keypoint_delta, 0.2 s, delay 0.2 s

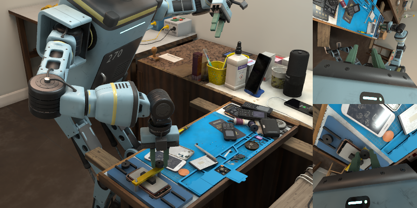R 9 707 932, 0 100 1, 99 0 13, 27. L 238 446 1451, -29 69 -66, -47 -70 -53, 41. Base. Camera 1535, 0 47 88, 100 0 0

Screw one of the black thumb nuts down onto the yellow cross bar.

R501500500514500532484500465 L500500500
